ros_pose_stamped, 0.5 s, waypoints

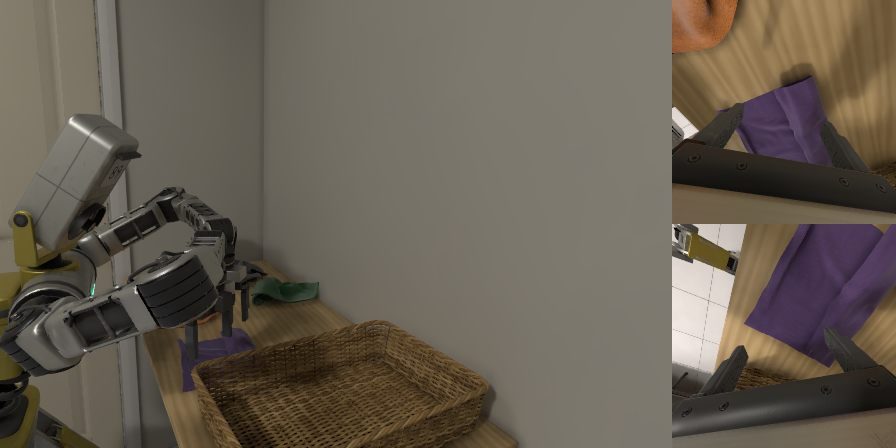R 331 -135 85, 0 0 -100, 75 66 0, 100. L 388 17 76, 4 -1 -100, 82 -57 3, 100. Base. Camera 181 -1028 532, 43 88 -21, 90 -43 4
right_pose: {position: {x: 0.3309, y: -0.1353, z: 0.0852}, orientation: {x: -0.414, y: -0.910, z: -0.001, w: 0.000}}
right_gripper: {position: 0.0997}
left_pose: {position: {x: 0.3881, y: 0.0165, z: 0.0763}, orientation: {x: 0.886, y: 0.464, z: 0.014, w: 0.012}}
left_gripper: {position: 0.0996}
base: {forward: 0.0000, left: 0.0000, turn_left: 0.000}

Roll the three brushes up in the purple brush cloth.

right_pose: {position: {x: 0.3086, y: -0.1185, z: 0.0806}, orientation: {x: -0.212, y: -0.977, z: 0.001, w: -0.011}}
left_pose: {position: {x: 0.4031, y: -0.0125, z: 0.0842}, orientation: {x: 0.968, y: 0.250, z: -0.015, w: -0.001}}
